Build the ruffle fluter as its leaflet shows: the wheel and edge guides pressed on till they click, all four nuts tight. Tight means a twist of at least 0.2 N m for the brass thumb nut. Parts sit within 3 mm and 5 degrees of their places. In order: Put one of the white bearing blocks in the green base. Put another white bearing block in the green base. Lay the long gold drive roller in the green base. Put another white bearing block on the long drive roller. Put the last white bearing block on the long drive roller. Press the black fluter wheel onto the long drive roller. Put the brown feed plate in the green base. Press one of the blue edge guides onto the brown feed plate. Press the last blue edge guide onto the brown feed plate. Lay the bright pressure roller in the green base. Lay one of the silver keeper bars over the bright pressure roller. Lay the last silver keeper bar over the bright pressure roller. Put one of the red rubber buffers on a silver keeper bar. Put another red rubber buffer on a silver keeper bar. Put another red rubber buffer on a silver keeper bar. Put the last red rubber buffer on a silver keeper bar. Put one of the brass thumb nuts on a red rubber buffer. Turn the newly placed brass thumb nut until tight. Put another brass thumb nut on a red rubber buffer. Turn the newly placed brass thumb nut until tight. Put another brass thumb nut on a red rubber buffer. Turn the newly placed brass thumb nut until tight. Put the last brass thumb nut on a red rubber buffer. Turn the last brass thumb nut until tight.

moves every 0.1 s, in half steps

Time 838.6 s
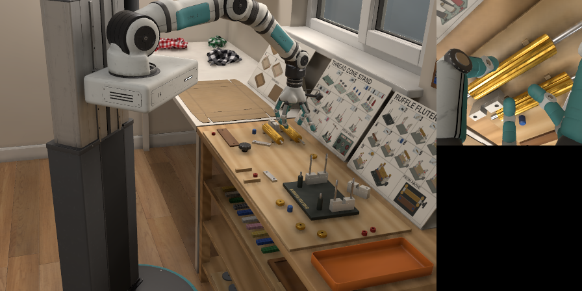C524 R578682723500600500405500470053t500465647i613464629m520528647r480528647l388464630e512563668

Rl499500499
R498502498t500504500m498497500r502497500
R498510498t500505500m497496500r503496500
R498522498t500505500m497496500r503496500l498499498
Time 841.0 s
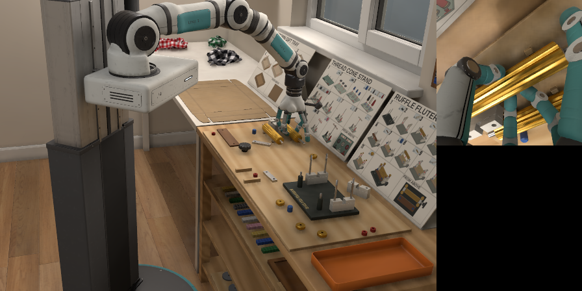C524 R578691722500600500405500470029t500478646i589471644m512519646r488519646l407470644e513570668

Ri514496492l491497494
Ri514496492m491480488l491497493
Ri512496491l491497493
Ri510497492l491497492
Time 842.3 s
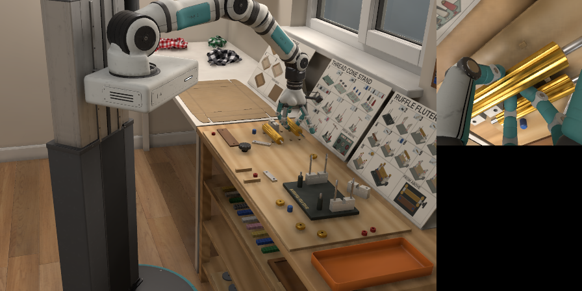C524 R578682721501600501403501475029t500478646i611464630m512519646r488519646l388464629e513563667

R500400476500532498500
R499404468500544498500
R500410462500552498500
R502418460500556496500
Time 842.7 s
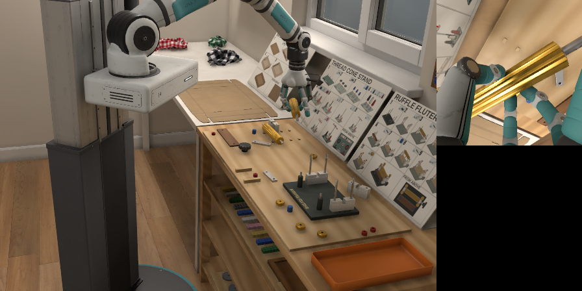C524 R579662714503600500400503509029t500478646i611464630m512519646r488519646l388464629e510544662

R502444460500558496500
R500470460498558498500
R500488460498558498500
R502492460498558496500
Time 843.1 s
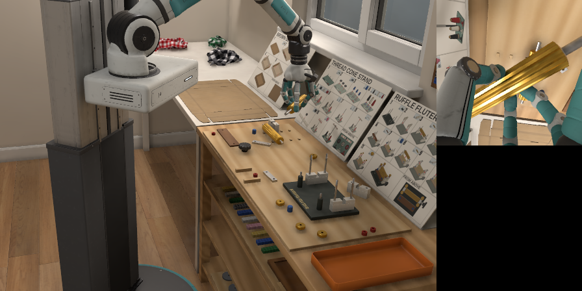C524 R579657705505600498414505551029t500478646i611464630m512519646r488519646l388464629e508536658

R502494460498556496500
R502496460498556498500
R502496460496558498500
R500496460496558498500
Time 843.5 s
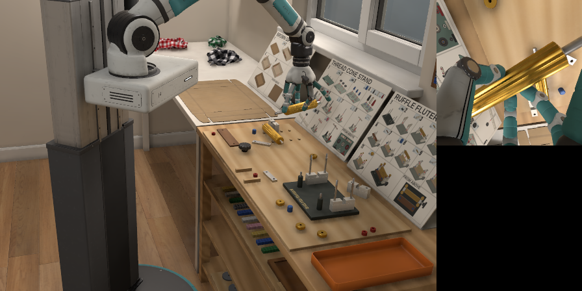C524 R580657697505600493444508583029t500478646i611464630m512519646r488519646l388464629e509534655

R500496460496558498500
R502494460496558498500
R502494460496556498500
R502496460496556498500
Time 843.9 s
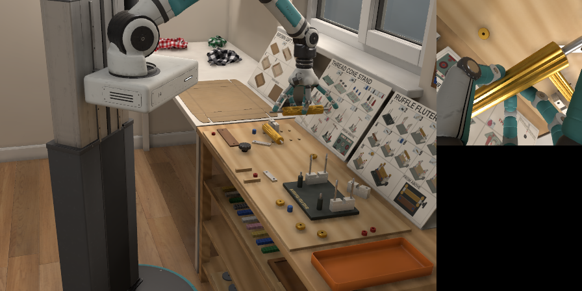C524 R581657688502599489485511598029t500478646i611464630m512519646r488519646l388464629e510533652

R502496460496558500500
R502496460496558500500
R502496460496558500500
R502496460496558500500
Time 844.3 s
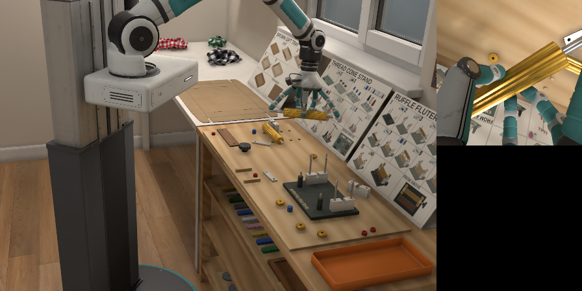C524 R582657679496599487528514595029t500478646i611464630m512519646r488519646l388464629e512533648

R502496460496556502500
R502494460496556502500
R502494460496556502500
R502494460496558502500
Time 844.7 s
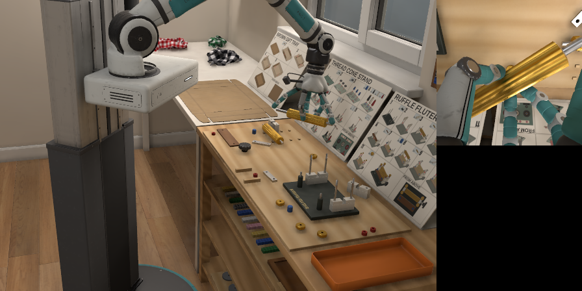C524 R583657670488598487565517574029t500478646i611464630m512519646r488519646l388464629e515534644

R502496460496558502500
R502496458498558504500
R502496458498556504500
R504496457498556504500
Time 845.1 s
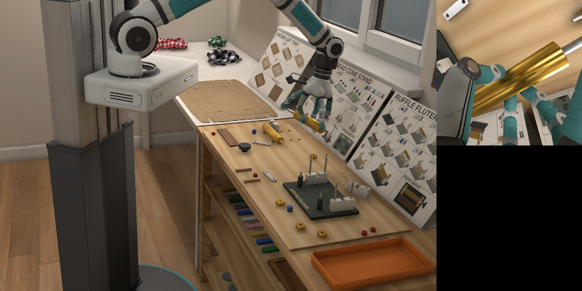C524 R584657662481598493590521539029t500478646i611464630m512519646r488519646l388464629e518534639

R504496457498556504500
R502496460498558504500
R500496460500558504500
R502496458500556504500
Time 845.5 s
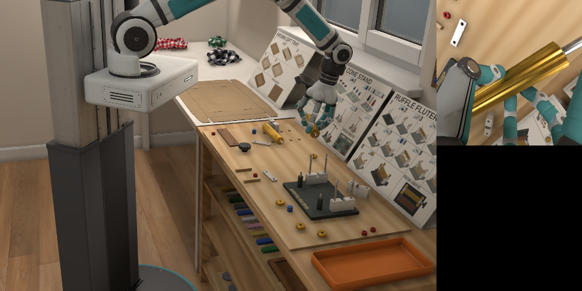C524 R584657653476597502597524496029t500478646i611464630m512519646r488519646l388464629e520534632

R502494456500556504500
R502494458500558504500
R502496458502558504500
R502496458502556504500
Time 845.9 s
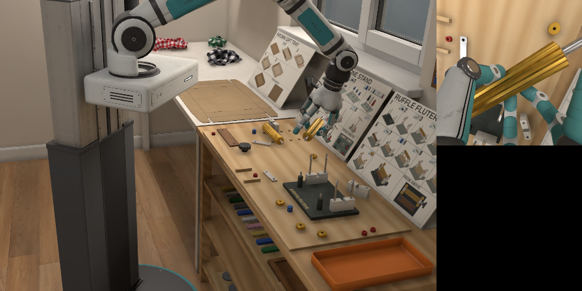C524 R585657644476596513585527456029t500478646i611464630m512519646r488519646l388464629e521533624

R502496458502556502500
R500496458502558502500
R500496458502558504500
R500494458502556504500
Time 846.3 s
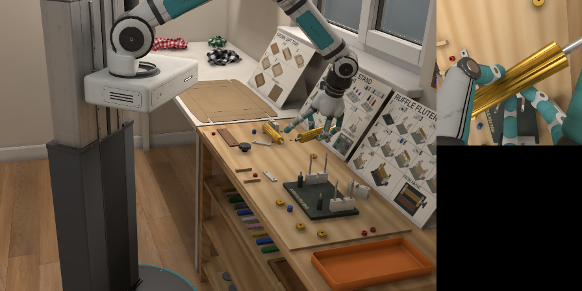C524 R586657636482595524558530424029t500478646i611464630m512519646r488519646l388464629e520531616

R500494458504556502500
R500496458504556502500
R500496458504558502500
R500496458504558502500
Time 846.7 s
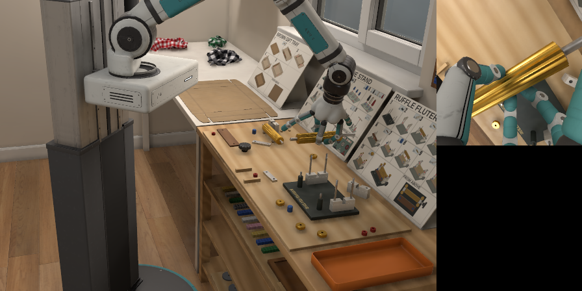C524 R587657627494594533519533408029t500478646i611464630m512519646r488519646l388464629e518527609

R500496458504556500500
R500496458504556500500
R498496458504558500500
R500494458504558500500
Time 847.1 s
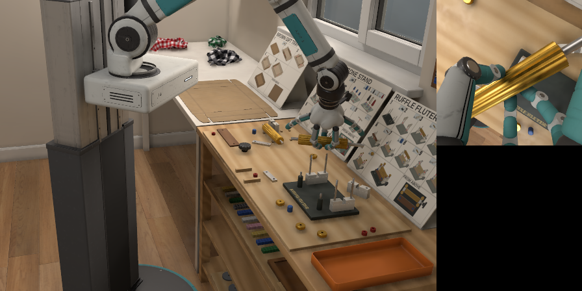C524 R588657618509593535478536409029t500478646i611464630m512519646r488519646l388464629e515523604

R498494460504556500500
R498496460502556498500
R500496460502558498500
R500496460504558498500
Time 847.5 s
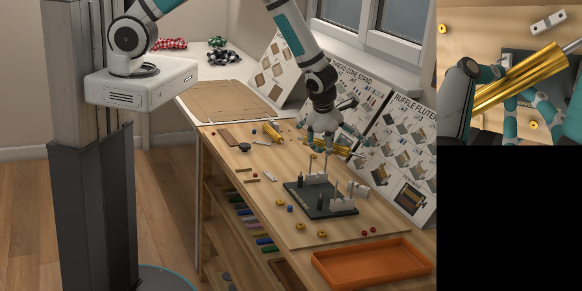C524 R589657609524592530442539428029t500478646i611464630m512519646r488519646l388464629e512520601

R500500460504556498500
R498510462502556498500
R498528464502556496500
R501548466502552496500
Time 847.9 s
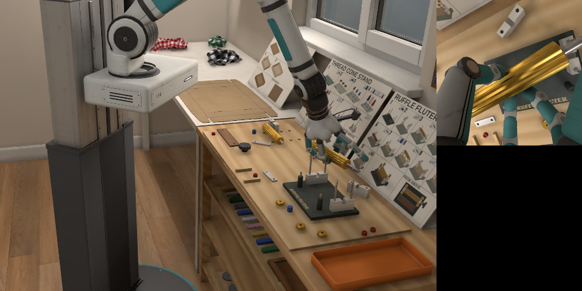C524 R590662601537591519419542459029t500478646i611464630m512519646r488519646l388464629e511519599

R499560472500540498500
R498560482500528498500
R497550490500516498500
R497534494500506498500
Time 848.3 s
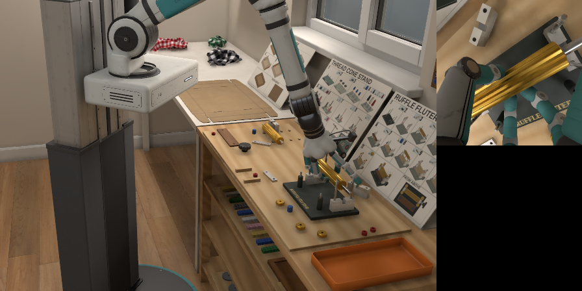C524 R590675597540591512413542476029t500478646i611464630m512519646r488519646l388464629e517527598

R498516498
R496504498
hold
hold
hold
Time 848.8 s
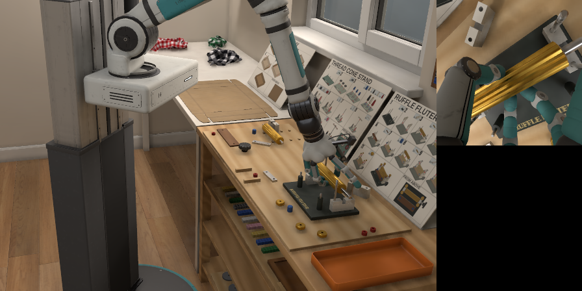C524 R590677597541591512413543475029t500478646i611464630m512519646r488519646l388464629e518529598

R496496500500502500500
hold
R498500502498500498500
R500504502496500498500
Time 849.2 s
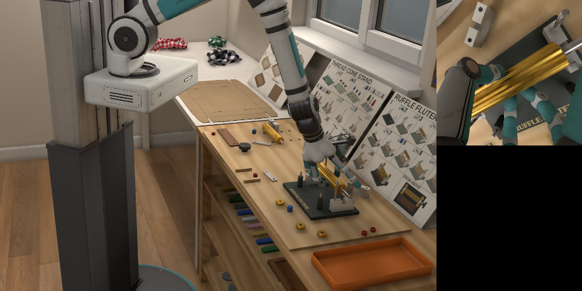C524 R590677597541591511413542476029t500478646i611464630m512519646r488519646l388464629e519529598

R500506502494502499500
R498506502494502499500
R496508500
R496510500
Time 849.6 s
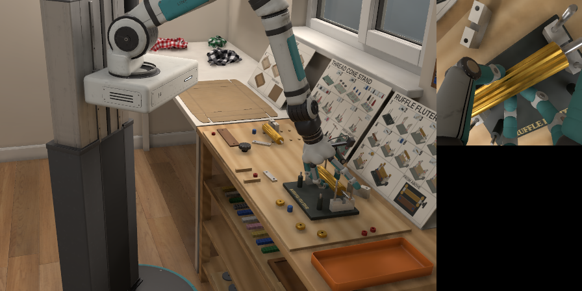C524 R591680597541591507413542475029t500478646i611464630m512519646r488519646l388464629e520531600

R498512498
R498512500
R496512500
R496510500
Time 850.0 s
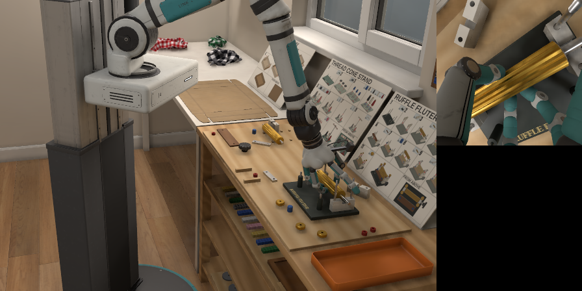C524 R591683597541591507413542475029t500478646i611464630m512519646r488519646l388464629e522534599

R496506498
R496502498
R496502498
hold
